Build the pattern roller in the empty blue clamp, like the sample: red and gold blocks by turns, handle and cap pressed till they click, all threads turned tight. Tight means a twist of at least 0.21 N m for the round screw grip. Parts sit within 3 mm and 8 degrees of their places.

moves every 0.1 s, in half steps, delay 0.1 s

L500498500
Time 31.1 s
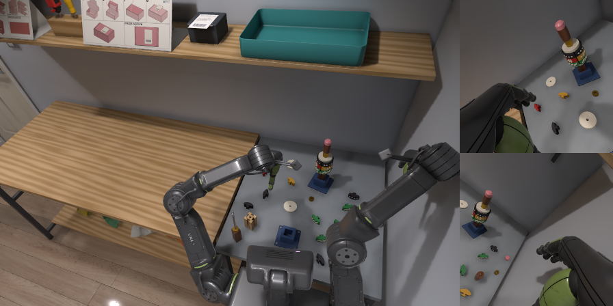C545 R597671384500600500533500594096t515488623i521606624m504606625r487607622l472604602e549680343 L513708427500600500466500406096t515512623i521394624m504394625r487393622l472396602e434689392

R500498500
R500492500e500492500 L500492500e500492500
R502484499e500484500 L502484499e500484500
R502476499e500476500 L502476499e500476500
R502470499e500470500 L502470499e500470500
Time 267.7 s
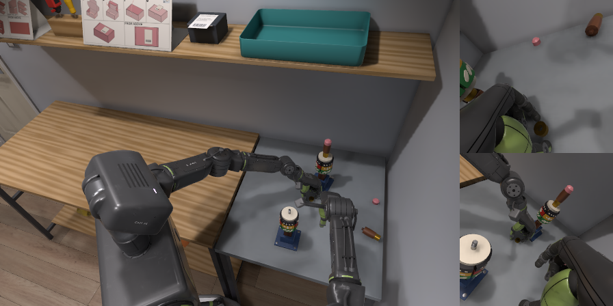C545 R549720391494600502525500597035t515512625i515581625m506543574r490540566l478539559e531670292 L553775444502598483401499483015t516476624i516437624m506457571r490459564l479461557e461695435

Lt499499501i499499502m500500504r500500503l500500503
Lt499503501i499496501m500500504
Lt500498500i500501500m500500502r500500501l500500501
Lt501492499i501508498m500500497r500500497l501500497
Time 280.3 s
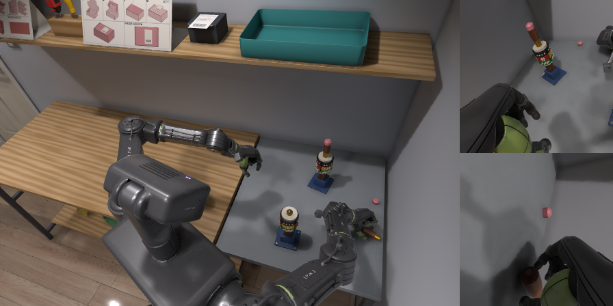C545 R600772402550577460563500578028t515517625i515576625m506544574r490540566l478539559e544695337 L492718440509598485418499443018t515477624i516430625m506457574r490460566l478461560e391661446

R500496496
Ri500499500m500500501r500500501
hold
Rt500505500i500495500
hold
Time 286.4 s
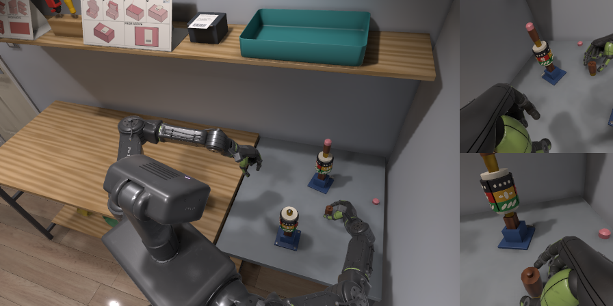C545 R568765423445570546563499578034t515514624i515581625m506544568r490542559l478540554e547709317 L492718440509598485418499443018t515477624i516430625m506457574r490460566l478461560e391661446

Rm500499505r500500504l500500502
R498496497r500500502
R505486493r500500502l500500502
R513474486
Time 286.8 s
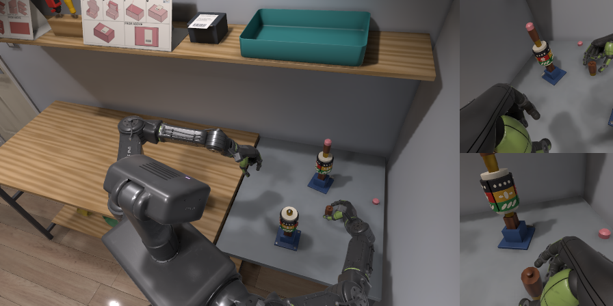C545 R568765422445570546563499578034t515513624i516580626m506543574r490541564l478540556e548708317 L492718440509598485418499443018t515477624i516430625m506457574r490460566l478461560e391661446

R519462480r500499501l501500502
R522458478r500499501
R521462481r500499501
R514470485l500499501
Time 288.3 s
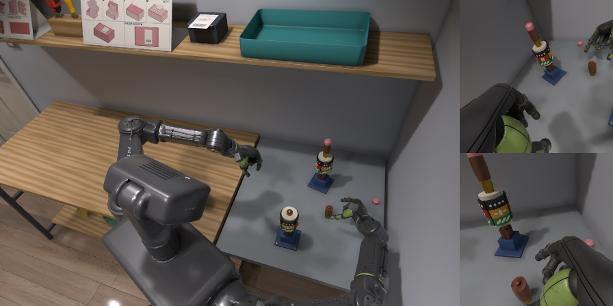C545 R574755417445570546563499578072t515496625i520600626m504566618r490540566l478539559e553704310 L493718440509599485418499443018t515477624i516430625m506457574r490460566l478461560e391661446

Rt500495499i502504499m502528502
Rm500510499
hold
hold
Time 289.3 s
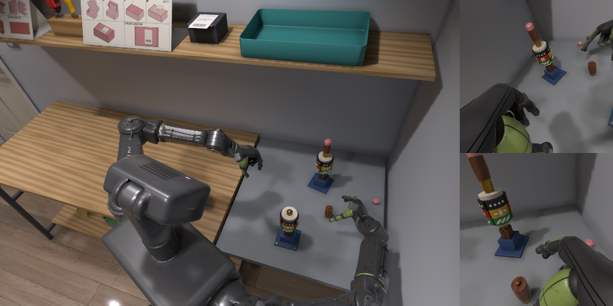C545 R574755417445570546563499578096t515488623i524606624m506606625r490540566l478539559e553704310 L493718440509599485418499443045t515492627i517412628m505451600r490460566l478461560e391661446

Li506487497m502453515
Lm502476501
hold
hold
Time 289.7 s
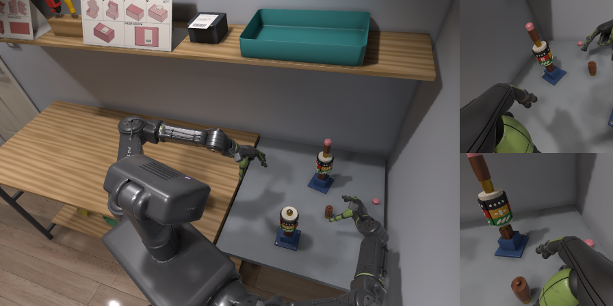C545 R574755417445570546563499578096t515488623i524606624m506606625r490540566l478539559e553704310 L493718440509599485418499443096t515512623i523395625m506395625r490460566l478461560e391661446

R493504479499504487500e514488469 L518506495t500489501i500512501m500512500
R485508462499508475500e525480442 L534512495i500512501
R487508461499508475500 L534512492t500486501i500512500m500512500
R488506470500506479500 L527510491t500488500i500510500m501512500
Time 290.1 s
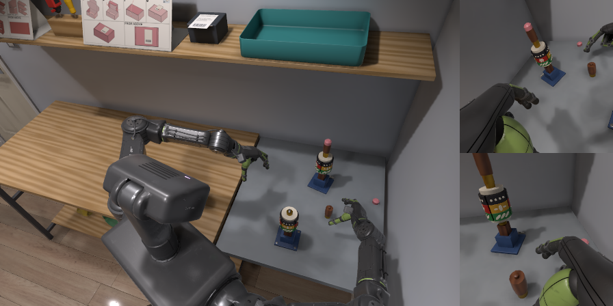C545 R573757412457577547566491575096t515488623i524606624m506606625r490540566l478539559e557700301 L498721439509599485417499444078t515500624i524407625m506407625r490460566l478461560e397662447

R487506477501506481500e509488476 L523510492t500488500i500512500m501512500
R482506480499504482500e496512472 L521510493499498498500t500488500i500511500m500512500
R484504479499506482500e484534468 L519508494t500494500i500502500m500502500
R487504477500506479500e474546467 L521508493t501478497i499509499m499510498r500499498l501500498
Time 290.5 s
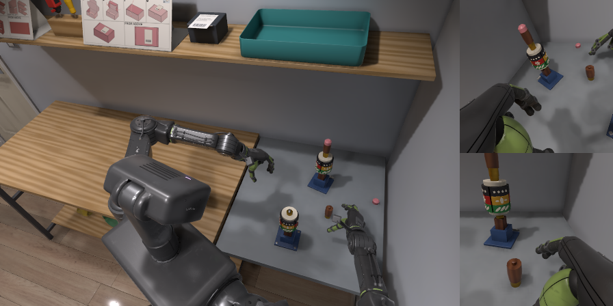C545 R571759408468581548566483573096t515488623i524606624m506606625r490540566l478539559e556702294 L502723438510598485418499443052t515487625i524420626m506420625r490460566l478461560e403664447

R490504478501506478500e466552469 L521508493t500498500i500503500m500503500r500500501l501500500
R490504478501506478500e461554472 L523510492500498500500t501485497i499511499m500511498r500500499l500500499
R483504466499508470500e440570460 L537518488499498498500t500508501i501499500m500498501r500500501l500500501
R477500448497512458500e419580447 L556528482497496499500
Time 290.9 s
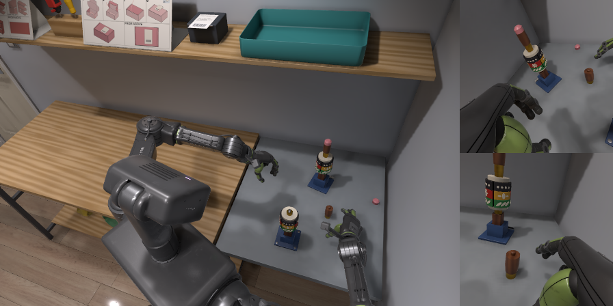C545 R569760403483585550566472570096t515488623i524606624m506606625r490540566l478539559e547715286 L508725436510598485419499442031t516474623i523427625m506428624r490460565l479461559e410666447

R477500435497516451500e409574441 L568532477496496498500m500495501
R480496440498514457500e421554451 L579538473498496497500
R479494452500510468500e440536463 L594546471498494497500
R487494473498506480500 L603552471496492498500
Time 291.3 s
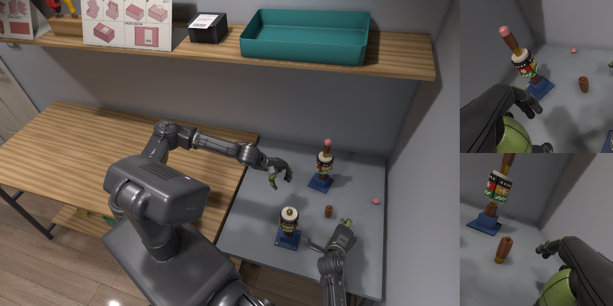C545 R566760390518586548560452563096t515488623i524606624m506606625r490540566l479539559e531727275 L527735431512598483421499439045t515483624i524423625m506423625r490460566l479461560e428672444

R494498490 L605554474496494498500
L605554479497494495500
L602554481498494497500e601536435
L596554482
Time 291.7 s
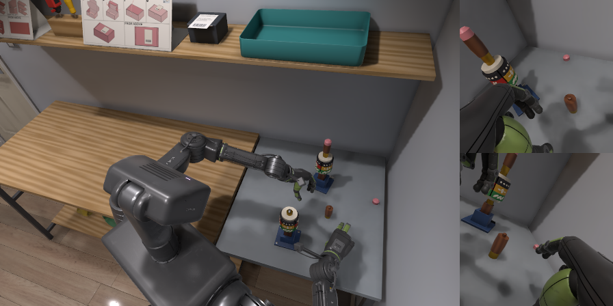C545 R565760388521585547560450563096t515488623i524606624m506606625r490540566l479539559e529727274 L547746426514597480423498436045t515484624i524423625m506423625r490460566l479461560e450681433

L587550483501498497500
L564542484
L539530487
L518516495
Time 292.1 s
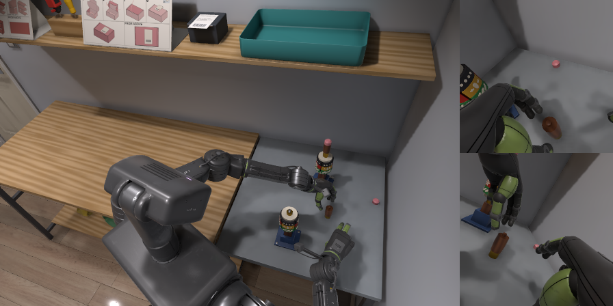C545 R565760388521585547560450563096t515488623i524606624m506606625r490540566l478539559e529727274 L564756422515597480424498435045t515484624i524423625m506423625r490460566l479461560e465687418

hold
hold
L496498500
hold
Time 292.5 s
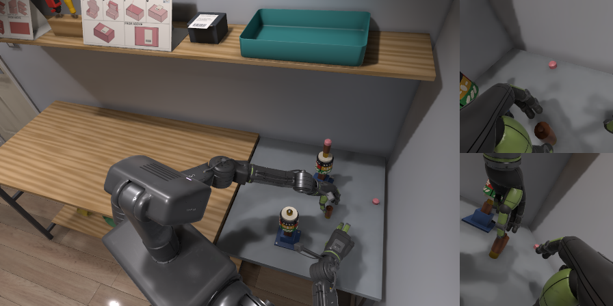C545 R565760388521586547559450563096t515488623i524606624m506606625r490540566l479539559e529727274 L566758422515597480424499435045t515484624i524423625m506423625r490460566l479461560e466688416

hold
L496496500
R497498502
L495496503
hold
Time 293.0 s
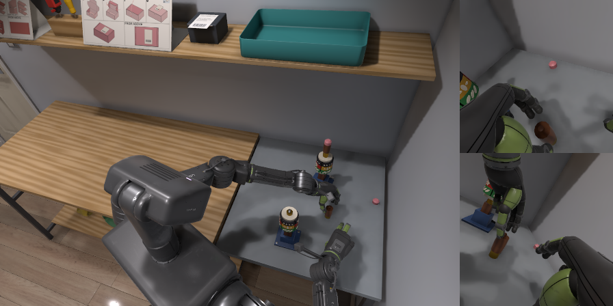C545 R565760388521586547559450563096t515488623i524606624m506606625r490540566l479539559e529727274 L566758422515597480424499435045t515484624i524423625m506423625r490460566l479461560e465688417

hold
hold
L497518499t500497500m500501500
L497536499r500500499l500500499
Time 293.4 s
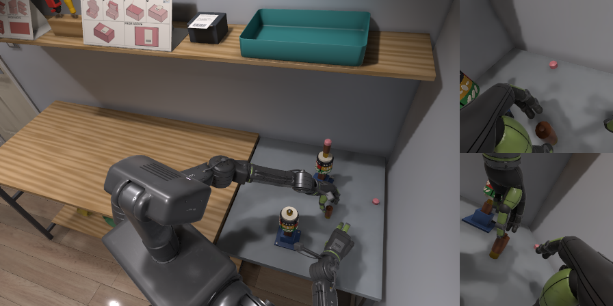C545 R565760389521586547559450563096t515488623i524606624m506606625r490540566l479539559e529727274 L566760422515597480424499435045t515483625i524423625m506423625r490460566l479461560e466689416

L496536498r500500499l501500500
L496522498i500501500l500500499
L497510499t500499500r500500501l500500501
Lm500501500r499500500l500500499
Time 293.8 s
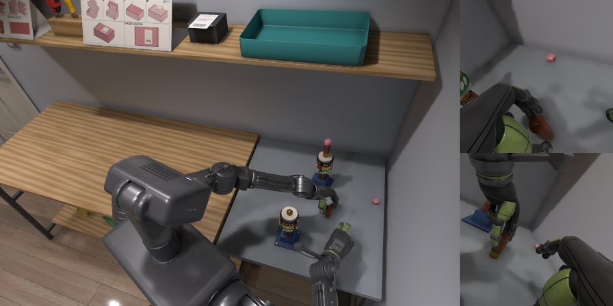C545 R565760389521586547559450563096t515488623i524606624m506606625r490540566l479539559e529727274 L566766422515597480424499435042t515481625i524424625m506424625r490460565l479461559e467692412

Lr500500499
Li500502500m500502500r500500501l500500501
Lt500496499r500500501l500500501
Lt499495500i500504500m500505500r500500501
Li500504500
Lt500497500i500504500m500505500
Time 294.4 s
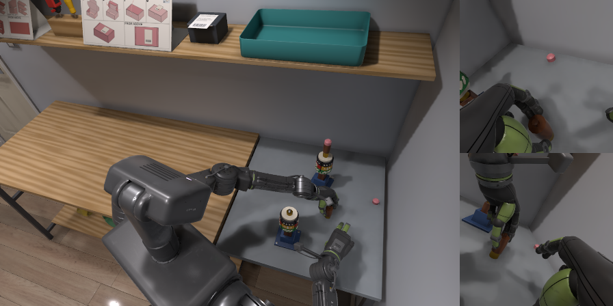C545 R565760389521586547559450563096t515488623i524606624m506606625r490540566l479539559e529727274 L566766422515597480424499435034t515477624i524427625m506428625r490460566l478461560e467692412

Lt500496500i500504500m500505500
Lt500496500i500504500m500505500
Lt500496500i500504500m500505500
Lt500501500i500504500m500499500
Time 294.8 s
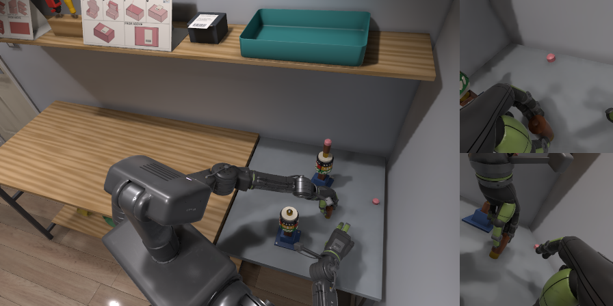C545 R565760389521586547559450563096t515488623i524606624m506606625r490540566l479539559e529727274 L566766422515597480424499435026t515474625i524432625m506433626r490460566l478461560e467692412

L495498499t500494499i499502500m500503499
Lt501483495i499506498m500508497r500500498l501500498
Lt502478493i498508497m500510496r500500497
Li499509497r500500497l501500497
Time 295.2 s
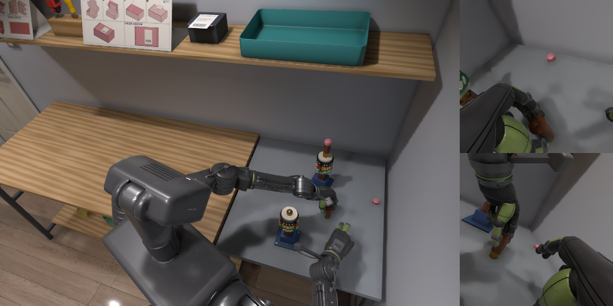C545 R565760389521586547559450563096t515488623i524606624m506606625r490540566l479539559e529727274 L566766422515597480424499435023t515471624i524433625m506433625r490460564l479461558e467692412

L496494500t502481494i499510497m500510496r500500497
L489482497r500500497l501500498
L481464495r500500497l500500498
L468440493
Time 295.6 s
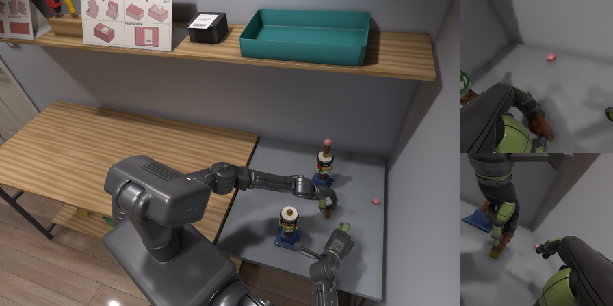C545 R565760389521586547559450563096t515488623i524606624m506606625r490540566l478539559e529727274 L565764421515597480424499435023t515471624i524433625m507434625r490460561l479461556e464691417

L457420485t502480493m499511496r500499497l500500498
L449406479t502477492i498512497m499512495l500499498
L444402474t502474491i498513497m499514495r500499497l500499498e456450555
L442402471t502473490i497514496l500499498e456446548
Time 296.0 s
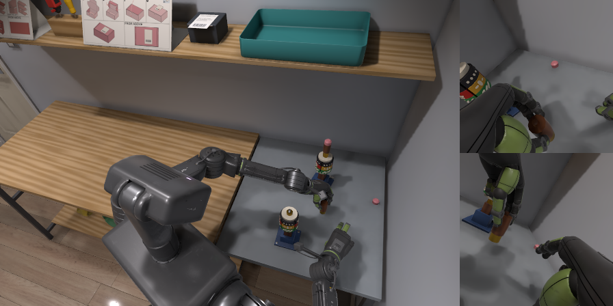C545 R565760389521585547559450563096t515488623i524606624m506606625r490540566l478539559e529727274 L556747418516597481424500435022t515471624i524433625m506434625r490459558l479460553e454681430

L440404468r500499498e458450540
L438408464t503473490l500499499e462450534
L435410463
L430412462r499498499
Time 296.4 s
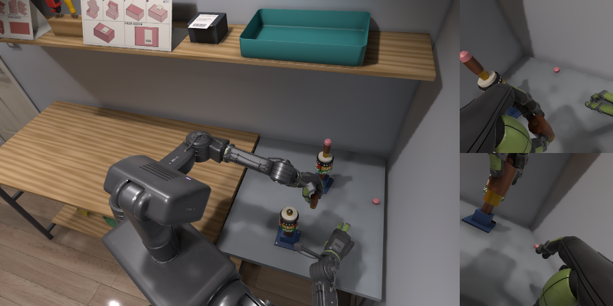C545 R565760389521586547559450563096t515488623i524606624m506606625r490540566l479539559e529728274 L543727411516597481424500435022t515471624i523434625m505434625r490458556l478459551e445671438

L426418459
L426430459
L432446461e468468516
L446472471e478478510
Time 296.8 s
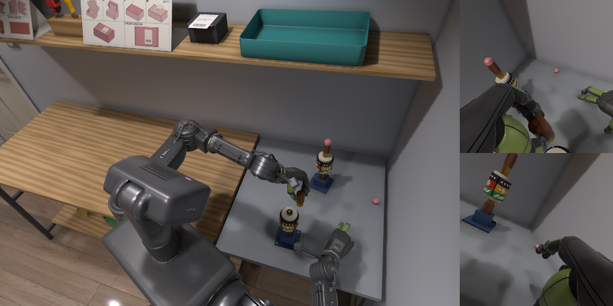C545 R565760389521586547559450563096t515488623i524606624m506606625r490540566l479539559e529727274 L528711403516597481424500435022t515471624i523434625m505434625r490457555l478459551e437663442

L463494480
L481502490
L493500495
hold
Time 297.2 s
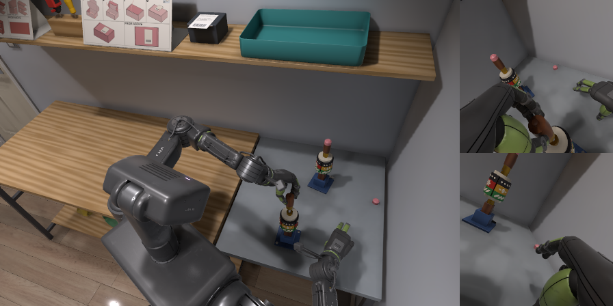C545 R565760389521586547559450563096t515488623i524606624m506606625r490540566l478539559e529727274 L521709400516597481424500435022t515471624i523434625m505434625r490457555l478459551e435663443

hold
L499508498502500499500
L501516497504500500500
L501514497
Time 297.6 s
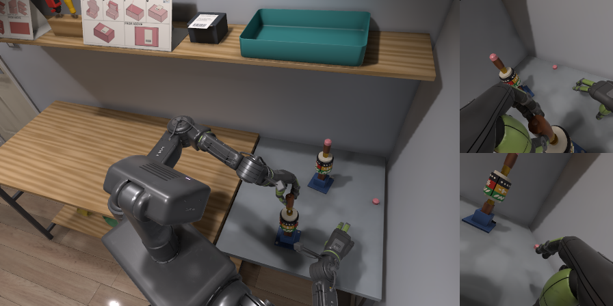C545 R565760389521586547559450563096t515488623i524606624m506606625r490540566l479539559e529727274 L522711400516597482424500435022t515471624i523434625m505434625r490457555l478459551e436664442

L500506500t502473490
L497504499
L497504499
L497504499
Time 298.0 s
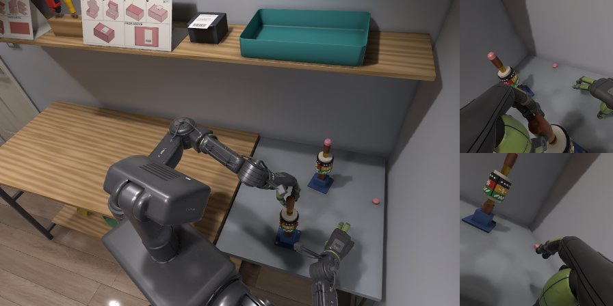C545 R565760389521586547559450563096t515488623i524606624m506606625r490540566l479539559e529727274 L522713399515597482424500435022t515471624i523434625m505434625r490457555l478459551e436665442

L497506499502500499500
hold
hold
hold
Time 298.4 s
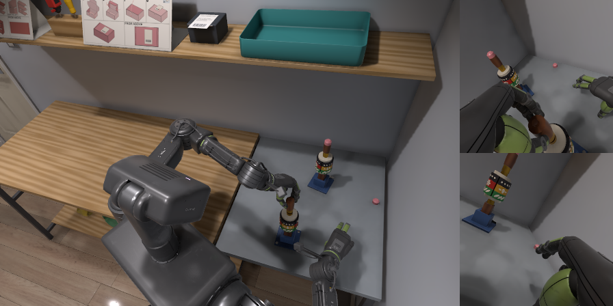C545 R565760389521586547559450563096t515488623i524606624m506606625r490540566l479539559e529727274 L522714399516597483424501435022t515471624i523434625m505434625r490457555l478459551e436665442

L497502499t501474491i499513496m500513495
L498506501500506500500
L498504501500530500500t501476491m500512495
L499500503500556500500e463494512
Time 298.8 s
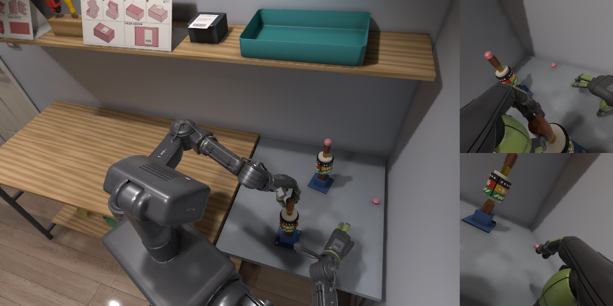C545 R565760389521586547559450563096t515488623i524606624m506606625r490540566l479539559e529727274 L522715400514597482418501442022t514471624i524434625m506434625r490457555l478459551e434666443

L499500503500570500500e462472515
L500500500500572500500t502477492i498511496e476444507
L500498500500572500500e491442500
L501498502500568500500
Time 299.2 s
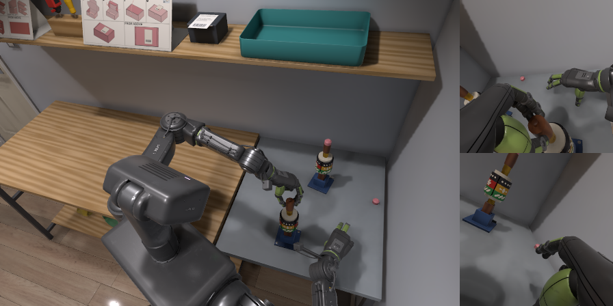C545 R565760389521586547559450563096t515488623i524606624m506606625r490540566l479539559e529727274 L522716400502597477400500492022t514471624i524434625m506434625r490457555l478459551e429657444

L503498501499564498500
L503498501499566498500e522524494
L502498499500572500500m500511496
L502498499500578500500
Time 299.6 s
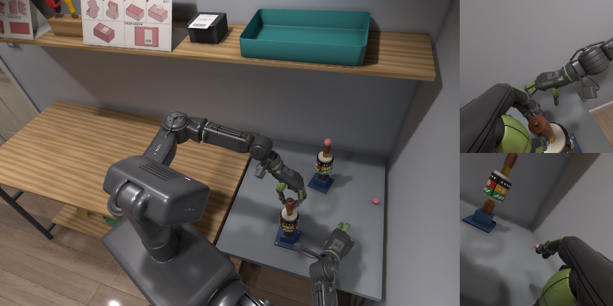C545 R565760389521586547559450563096t515488623i524606624m506606625r490540566l479539559e529728274 L522716400490597478409500540022t515471624i524434625m506434625r490457555l478459551e433661443

L502498496500588500500i498512497
L502498496502596499500
L501498495502602499500e604514440
L501498495500604500500
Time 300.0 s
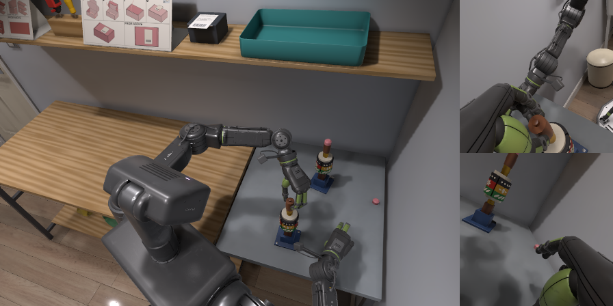C545 R565760389521586547559450563096t515488623i524606624m506606625r490540566l479539559e529727274 L523715400479597488455501589022t515471624i524433625m506434625r490457555l478459551e451668435

L500498493500598500500
L499498494501586502500e588488415
L497496495503560501500t499477493
L496496498503528501500
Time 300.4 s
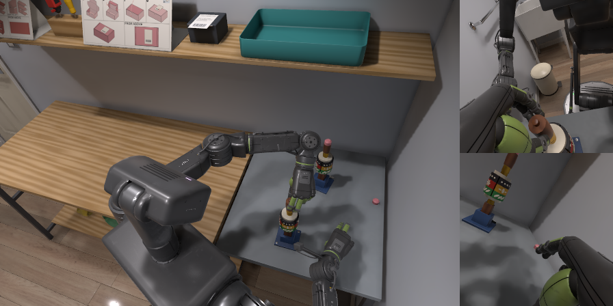C545 R565760389521586547560450563096t515488623i524606624m506606625r490540566l479539559e529728274 L523715399476597501514503599022t516471624i524434625m506435625r490457555l478459551e468666420

hold
hold
hold
Lt500488497i499506499m500506498
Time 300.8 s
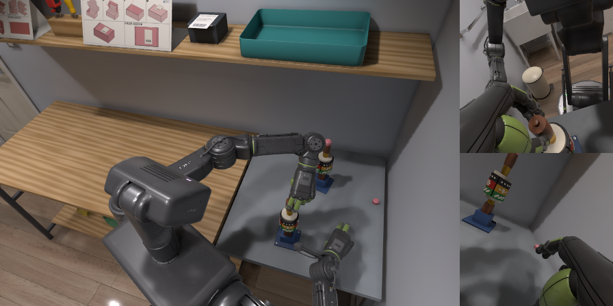C545 R565760389521586547559450563096t515488623i524606624m506606625r490540566l479539559e530728274 L523715399475597502517502599022t515471624i524434625m506435625r490457555l478459551e469666419

L497498499502494499500t501500500i500501500m500501500
L496498500504466495500t500502500i500498500m500498500
L495500503508434493500t500504500i500496500m500496500
L491498505512408493500t500505500i500494500m500494500r500501502l500500501e409494582
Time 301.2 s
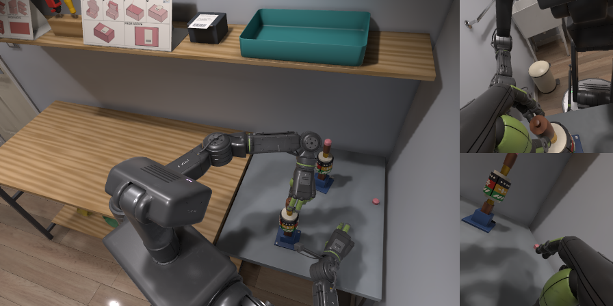C545 R565760388521586547559450563096t515488623i524606624m506606625r490540566l479539559e530728274 L523716400478598499484497599029t515476625i524430626m506431625r490457556l478459551e461667427

L490496503515396494500m500496500r501504503l501502503e399476576
L491496500515396494500t500502500i500499500r500501505l501502505e409462559
L494498497512402498500r500501504l500501503e431452537
L496494498512410500500r500500506l500500502
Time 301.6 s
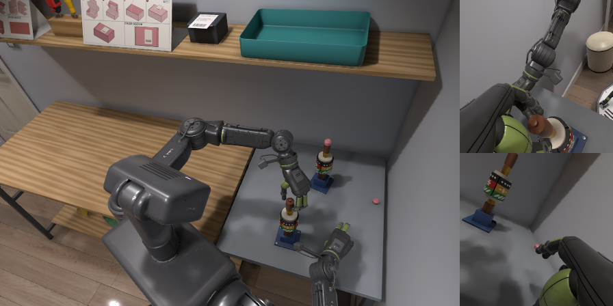C545 R565760389521586547559450563096t515488623i524606624m506606625r490540566l479539559e529727274 L522715400482598497426489567035t516478625i524428626m506429625r490459560l478460555e443659439

L496498498511416503500t499499500i500501500l500500502e479432503
L498498497510418506500m501500500r500500504
L499498498509416508500
L497498499508416509500l501500502
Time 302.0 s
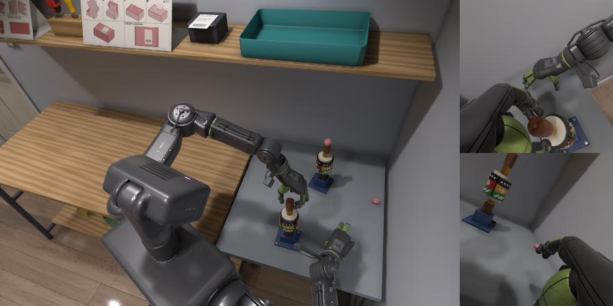C545 R565760389521586547559450563096t515488623i524606624m506606625r490540566l479539559e529727274 L522715400480598494402481510034t515478625i524429626m506429625r490460566l478460557e441644438

L498496497508414509500e533446465
L499498498505402513500
L499498498503390514500l500500501e555464450
L498498501500384509500
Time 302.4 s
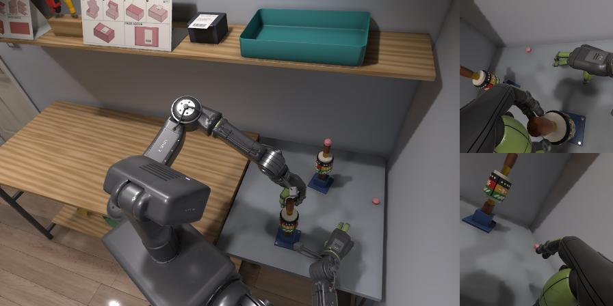C545 R565760389521586547559450563096t515488623i524606624m506606625r490540566l479539559e529727274 L522715399479597484422474443034t515478625i524429626m507428625r490460566l479460559e450634430

L496498500500384504500e548480454
L494498501500384500500m499501500
L496498500500386500500
L495498499500398500500e536504466
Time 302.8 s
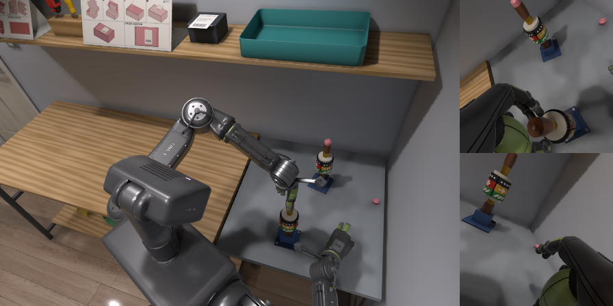C545 R565760389521586547559450563096t515488623i524606624m506606625r490540566l479539559e529727274 L522715399497597474493474404034t515478625i524429626m506429626r490460566l479461559e459632421

L495498499500418500500
L497498499500452500500m501500500
L497498499
L497498499500498500500
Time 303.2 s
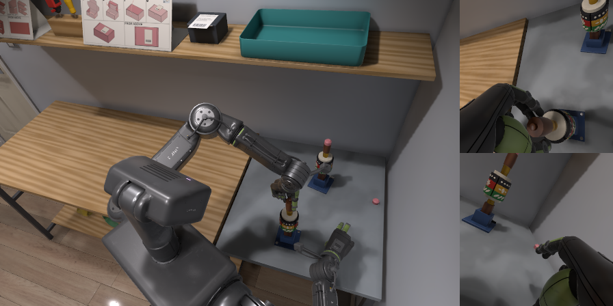C545 R565760389521586547559450563096t515488623i524606624m506606625r490540566l479539559e529728274 L523715399507597476531475408034t515478625i524429626m506428626r490460566l479461559e462633417

hold
L497498499t500494500i500506500
hold
Lt500494500i499501500
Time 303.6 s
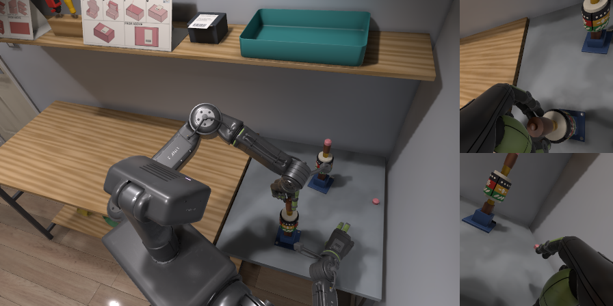C545 R565760389521586547559450563096t515488623i524606624m506606625r490540566l479539559e529728274 L523715399507597476531475408029t515473625i525431626m507428626r490460566l479461559e463633417

Lt500494500
Lt501496499i499506499m499503499
Lt501488496i499512497m499507497r500500498l500500498
L496498500500506500500t502484495i499514497m499510497r500500497
L497498499500532500500t502483494r500500497l501500497
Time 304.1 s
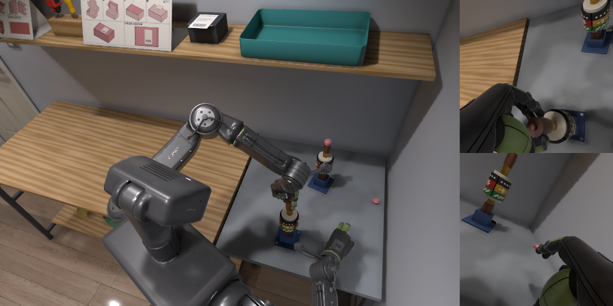C545 R565760389521586547559450563096t515488623i524606624m506606625r490540566l479539559e529728274 L523715399506597476529475408024t515471624i524432626m506430625r490460564l478460558e462633417

L497498499500562500500t501484495m500507498r500500497
L499498498499586498500t501483494r500500497l501499498e471494526
L499498498499602498500t501480493i498513496m500508497r500500497l500500498
L499498498500608500500t501478492i497514496m500509497r500500497l500500498e462504538
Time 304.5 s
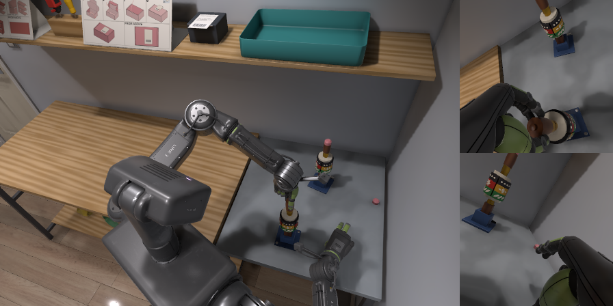C545 R565760389521585547559450563096t515488623i524606624m506606625r490540566l479539559e529728274 L522715399492597476473474407024t515471624i525432626m506431625r490460561l479460555e457632423

L499498498498610501500t501477492m500510497l500500498
L499498498498610501500r500499497l500499498e461522541
L496498498499610498500l500499498
L496498498499608498500e468528532
